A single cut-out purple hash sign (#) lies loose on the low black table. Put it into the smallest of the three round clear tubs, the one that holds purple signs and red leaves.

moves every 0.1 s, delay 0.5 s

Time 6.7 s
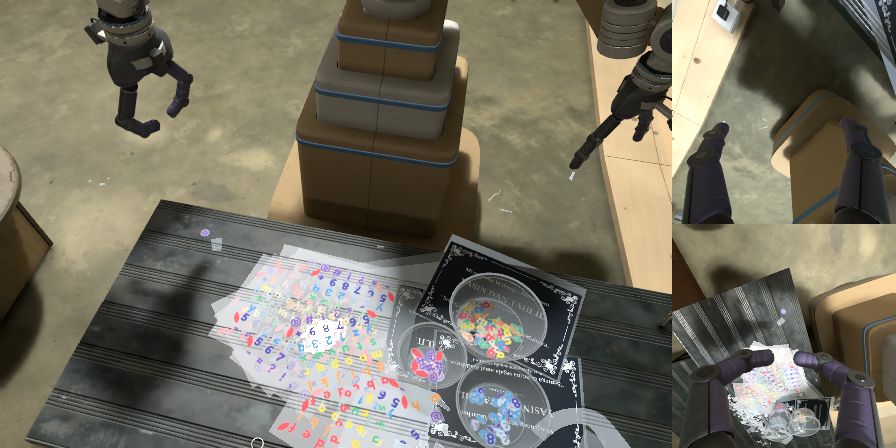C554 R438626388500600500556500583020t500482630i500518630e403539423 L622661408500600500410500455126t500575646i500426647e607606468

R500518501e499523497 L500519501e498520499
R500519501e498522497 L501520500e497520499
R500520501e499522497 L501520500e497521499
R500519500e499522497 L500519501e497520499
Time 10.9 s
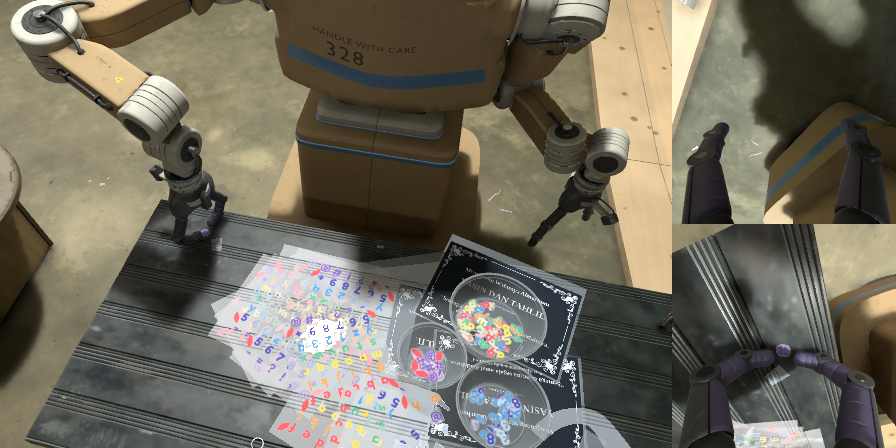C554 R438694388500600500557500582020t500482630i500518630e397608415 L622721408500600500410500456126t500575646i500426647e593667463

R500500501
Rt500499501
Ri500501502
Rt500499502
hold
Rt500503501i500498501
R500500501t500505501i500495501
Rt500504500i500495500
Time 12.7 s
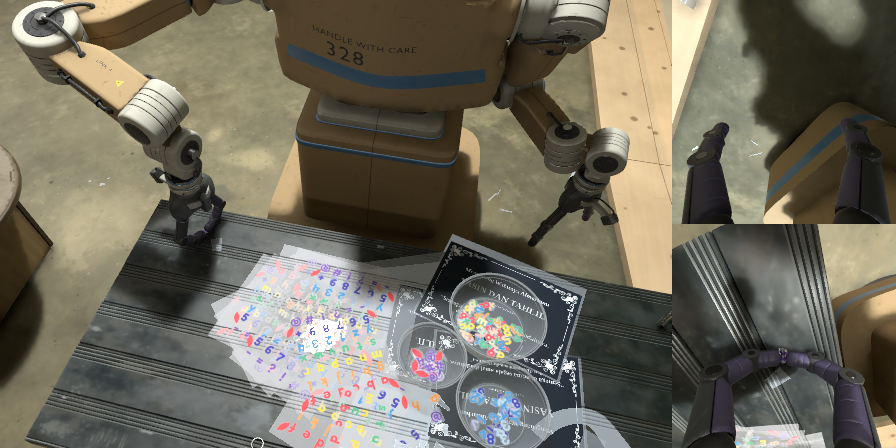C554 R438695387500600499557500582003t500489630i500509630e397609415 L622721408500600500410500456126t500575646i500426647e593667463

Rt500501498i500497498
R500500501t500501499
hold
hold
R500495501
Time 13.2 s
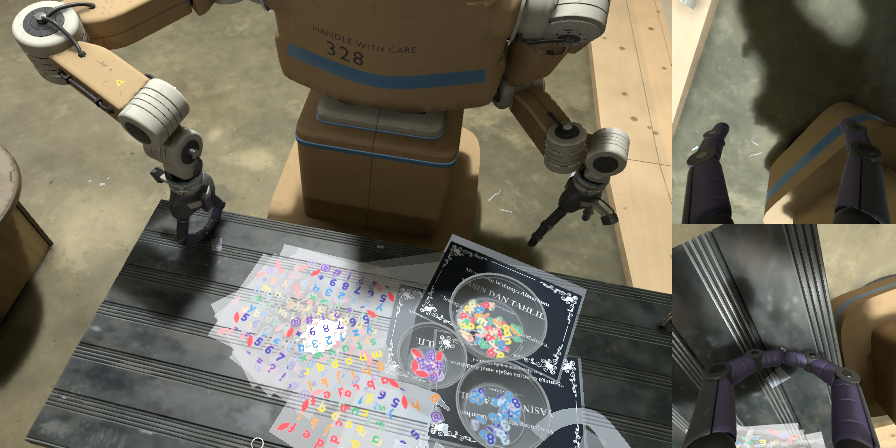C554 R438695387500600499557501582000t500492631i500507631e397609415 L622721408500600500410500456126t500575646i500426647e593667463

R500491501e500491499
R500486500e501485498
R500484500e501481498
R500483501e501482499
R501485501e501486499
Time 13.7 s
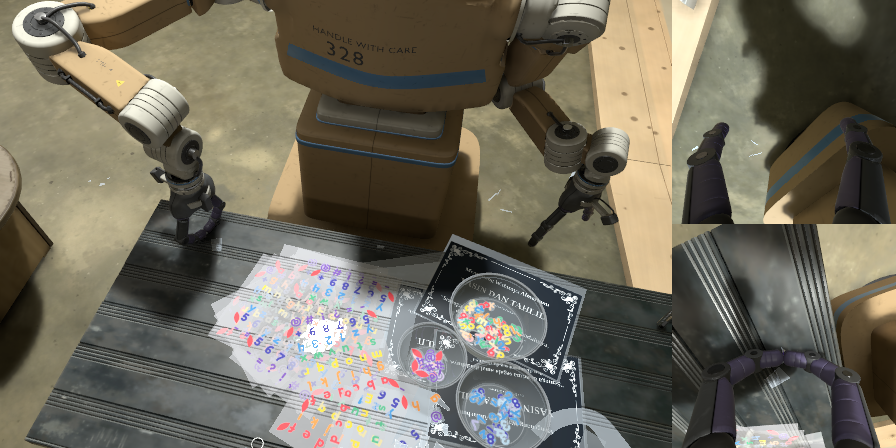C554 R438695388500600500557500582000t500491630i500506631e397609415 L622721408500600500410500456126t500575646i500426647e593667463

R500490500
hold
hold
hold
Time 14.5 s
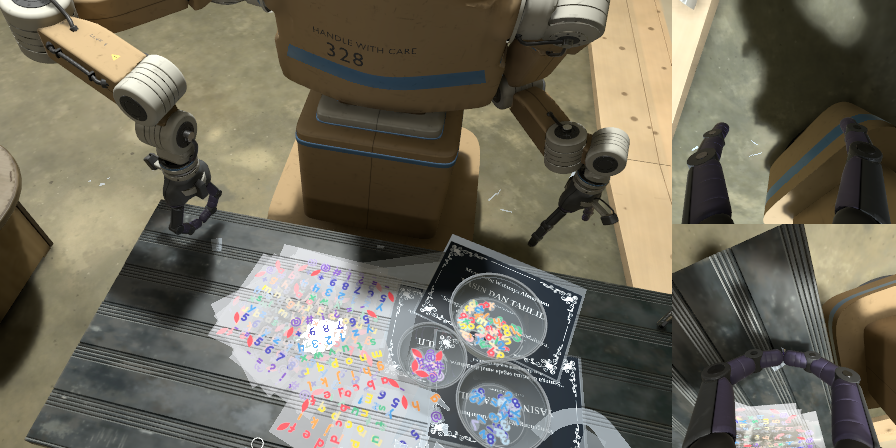C554 R438686388500600499557500582000t500491630i500506631e397599415 L622721408500600500410500456126t500575646i500426647e594667463

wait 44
R508492496498500497500e502492499
R517485490496501495500e503486498
R529480482494502492500e509480492
R538480476493502491500e512483489
R542481473493502491500
R544485472494502492500
R544487471494502492500
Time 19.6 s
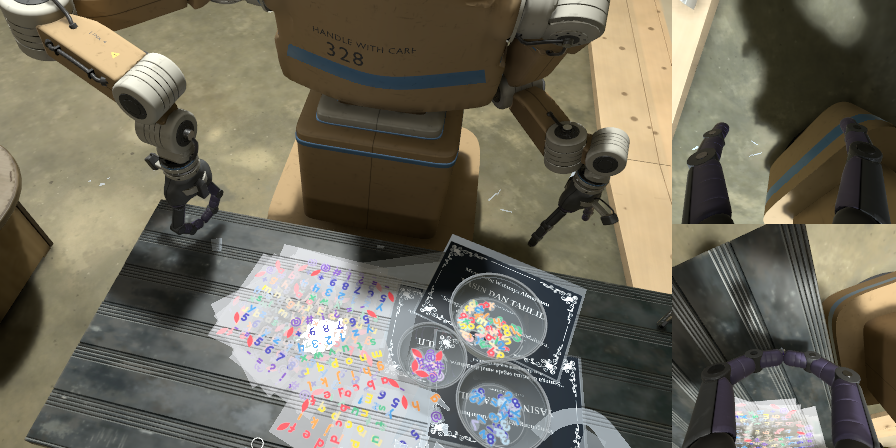C554 R440685386503600498557500582000t500491630i500506631e397598415 L622721408500600500410500456126t500575646i500426647e593667463

R544489471494502493500
R545491472494502493500
R546492471494502493500
R546493470494502493500
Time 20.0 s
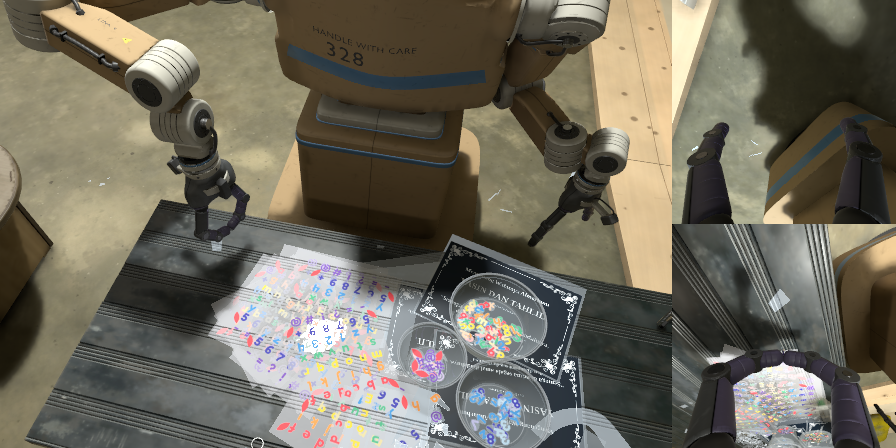C554 R456677375514598488560501580000t500491630i500506631e402592410 L622721408500600500410500456126t500575646i500426647e593667463

R545495471494501493500
R546496471494501493500
R545496470494502494500
R545497470494502494500
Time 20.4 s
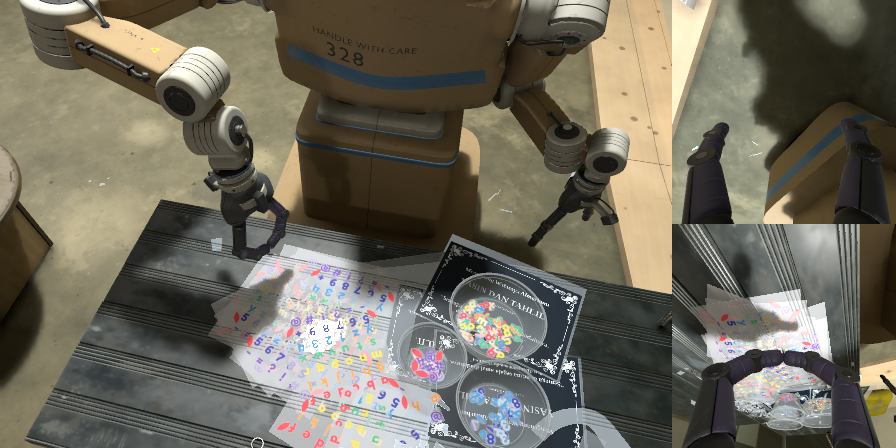C554 R475673363523595480562501578000t500491630i500506631e412592401 L622721408500600500410500456126t500575646i500426647e594667463

R546499470494502493500
R546501471494502493500e537509490
R546501471493502493500e538510492
R545503470493502493500
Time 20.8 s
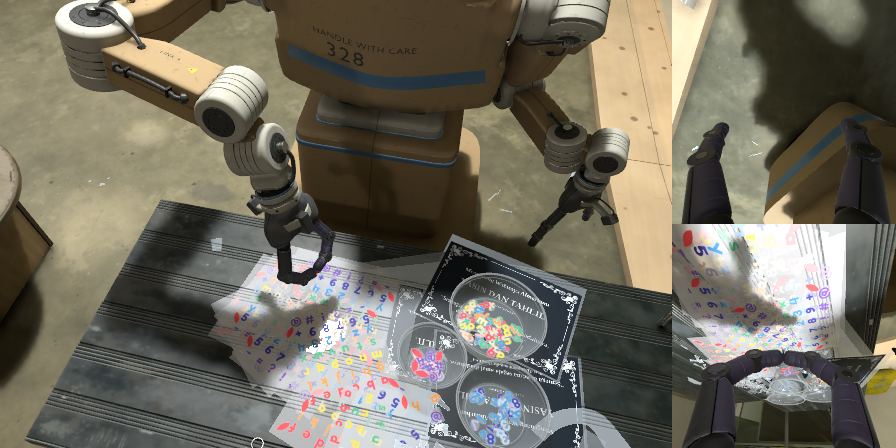C554 R495672350531591473564501577000t500491630i500506631e424595393 L622721408500600500410500456126t500575646i500426647e594667463

R542505471493502493500
R538506475493502493500
R531505480494501494500
R524505484495501495500
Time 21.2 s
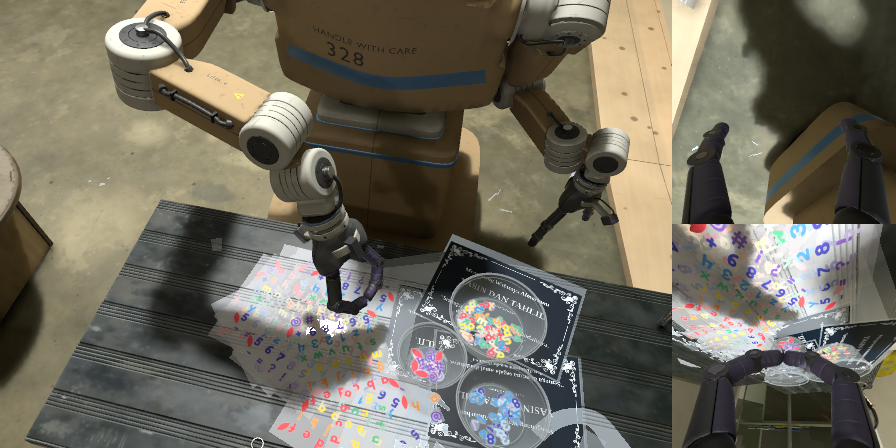C554 R515672337539586466566500575000t500491630i500506631e440599388 L622721408500600500410500456126t500575646i500426647e593667463

R517504488496501496500
R508502494
hold
hold
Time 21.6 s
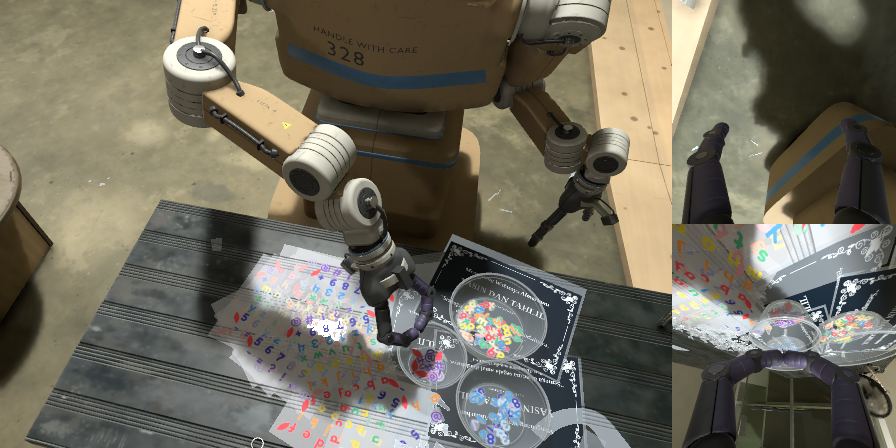C554 R532674325546578458568500574000t500491630i500506631e456605386 L622721408500600500410500456126t500575646i500426647e593667463

hold
hold
hold
R498498500
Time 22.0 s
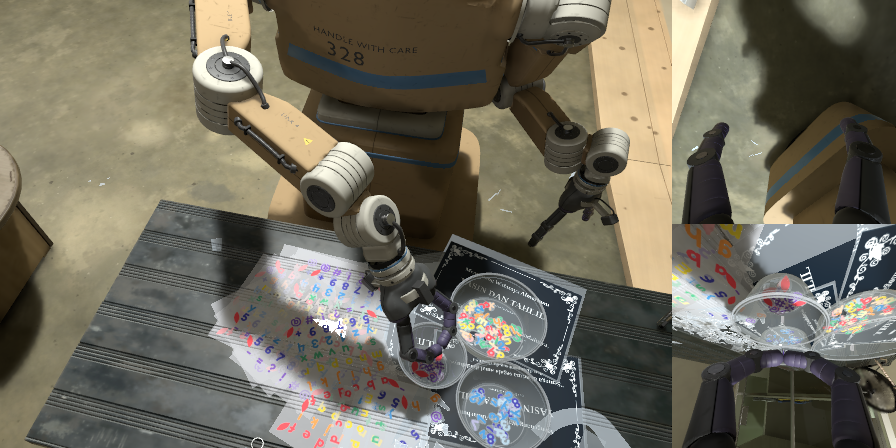C554 R539676321549575455568499573000t500491630i500506631e464609387 L622721408500600500410500456126t500575646i500426647e593667463

hold
hold
hold
hold
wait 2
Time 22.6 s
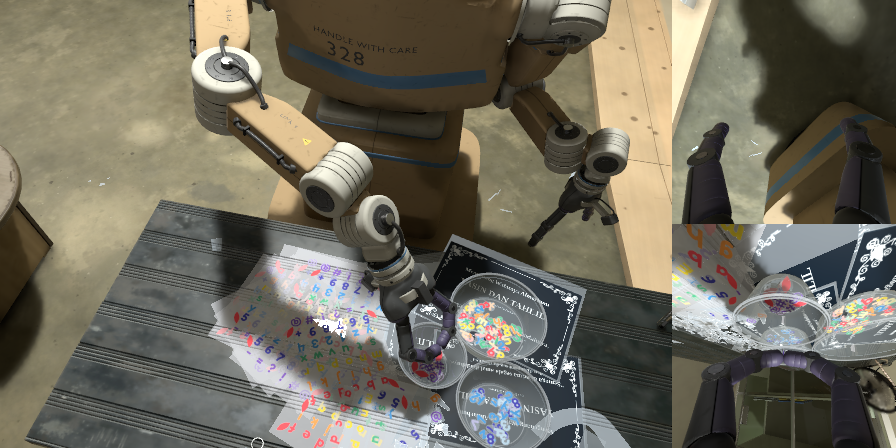C554 R539676320549575455568500573000t500491630i500506631e463609387 L622721408500600500410500456126t500575646i500426647e593667463

R500503501499501500500
R499508500
R499511500
R499510500
R500508501
R499506501
hold
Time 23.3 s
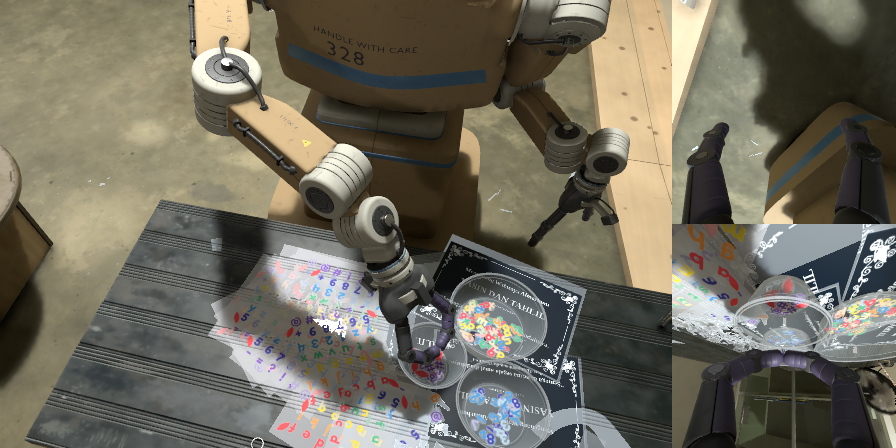C554 R538677320548574454569500573000t500491630i500506631e463610387 L622721408500600500410500456126t500575646i500426647e593667463

hold
hold
hold
hold
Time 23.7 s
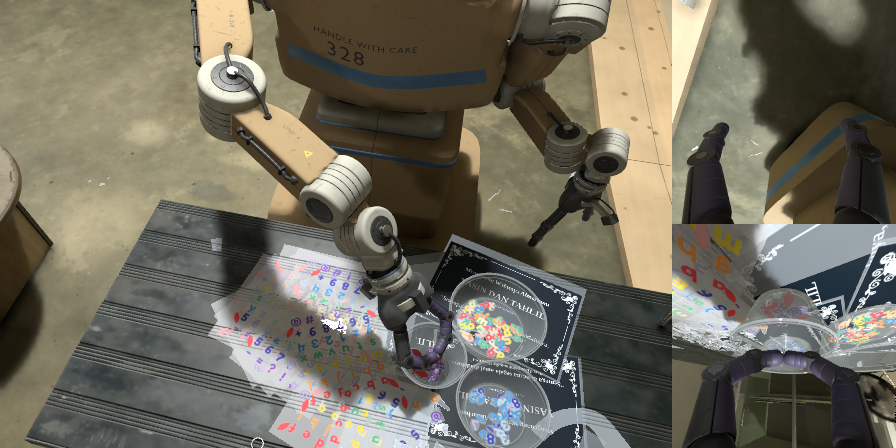C554 R538682320548574454569500573000t500491630i500506631e464613388 L622721408500600500410500456126t500575646i500426647e593667463

R500498501
hold
hold
hold
Rt500502499i500497499
Rt500501499i500499499
Rt500497499i500503499
Rt500494500i500507500
Rt500494500i500508500
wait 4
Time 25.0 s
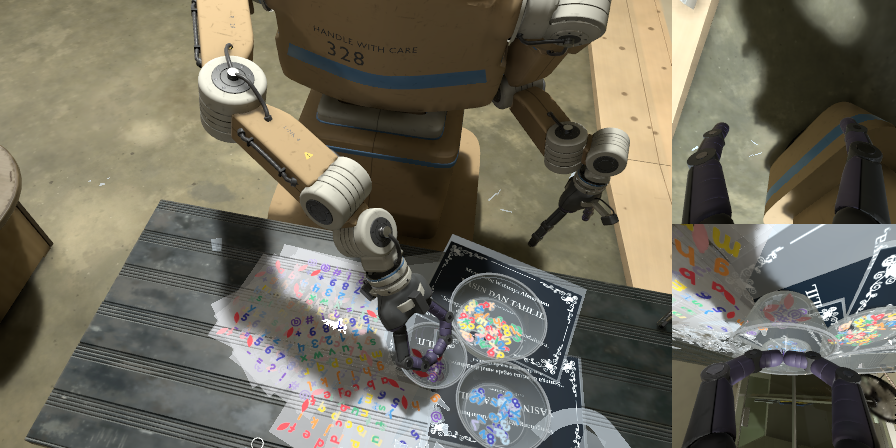C554 R538682320548574454569500573001t500490630i500508630e465614388 L622721408500600500410500456126t500575646i500426647e593667463

hold
R499488502t500498500i500502500
R499476503t500489501i500511500
R496465504t500489501
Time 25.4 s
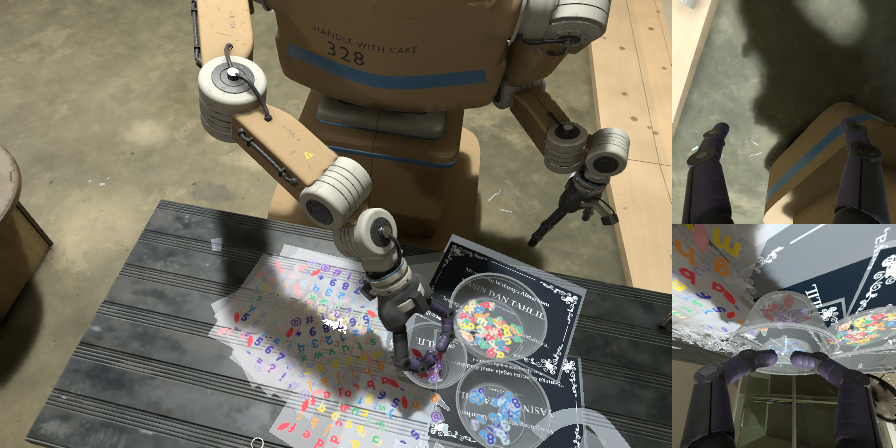C554 R538682320548574454569500573013t500485630i500515631e465614388 L622721408500600500410500456126t500575646i500426647e593667463

R493461506
R489460510t500497500e481474498
R487463513t500499499e478474500
R487472513
R488480512
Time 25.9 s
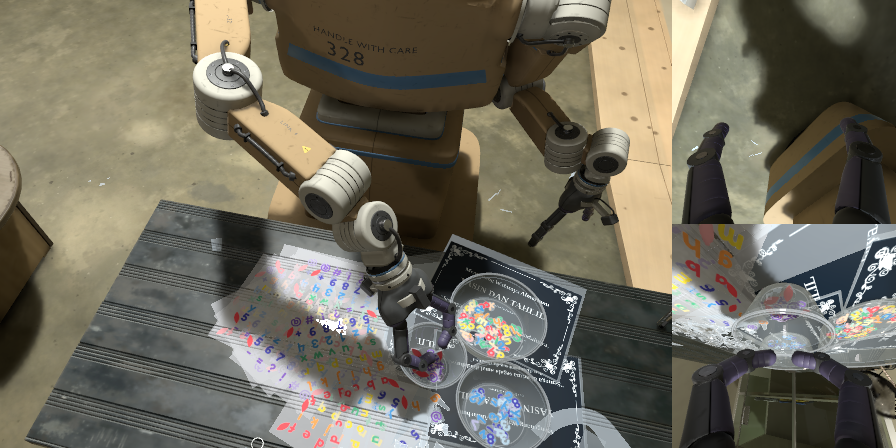C554 R538677320548574454569500572019t500482630i500517631e463611387 L622721408500600500410500456126t500575646i500426647e593667463

R493489508
hold
hold
hold
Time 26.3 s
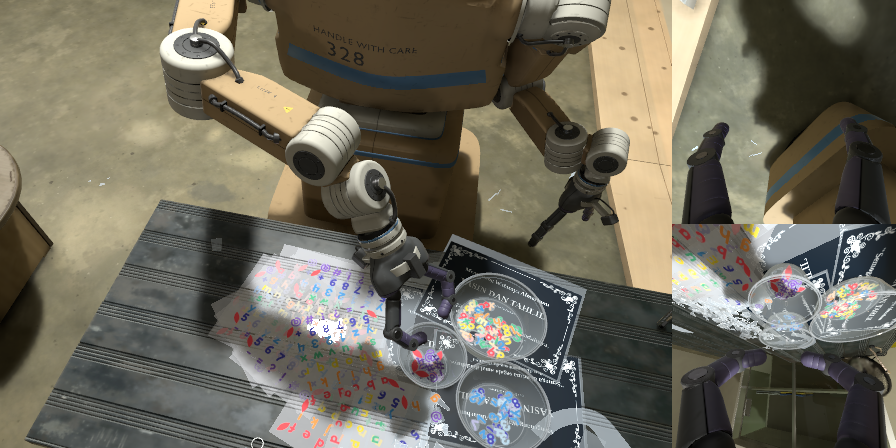C554 R534662324548574453569501572036t500473631i500525631e455600386 L622721408500600500410500456126t500575646i500426647e593667463

hold
hold
hold
hold
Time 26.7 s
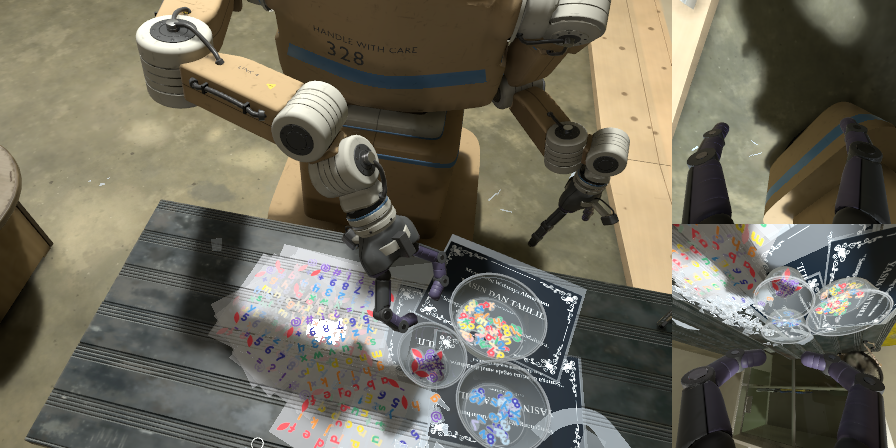C554 R531657327548574453569501572036t500473630i500526631e450597387 L622721408500600500410500456126t500575646i500426647e593667463

hold
hold
hold
hold
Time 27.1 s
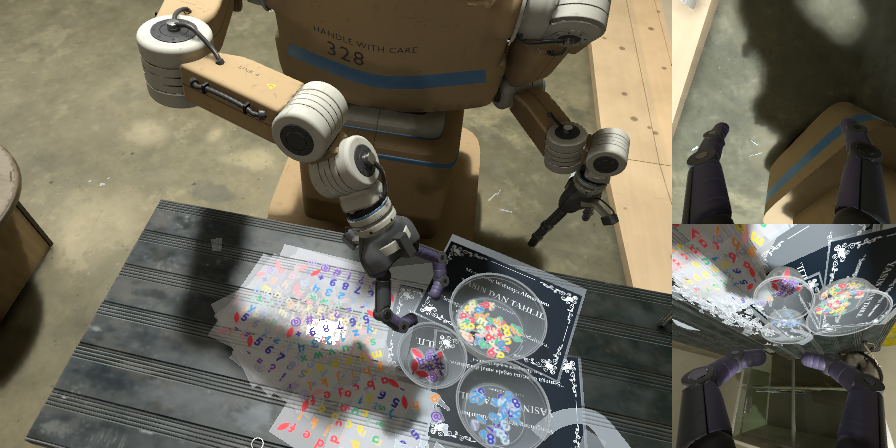C554 R531657327548574454569500572036t500473630i500526631e450597387 L622721408500600500410500456126t500575646i500426647e593667463

hold
hold
hold
hold
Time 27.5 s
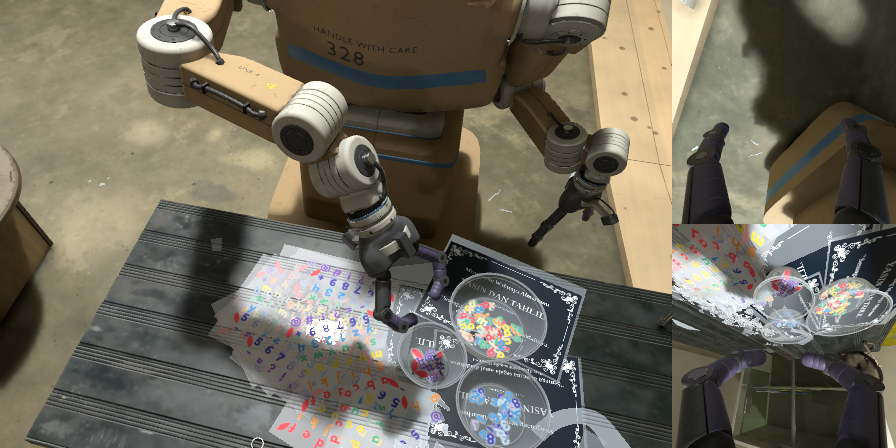C554 R531657327548574454569500573036t500473630i500526631e450597387 L622721408500600500410500456126t500575646i500426647e593667463

done
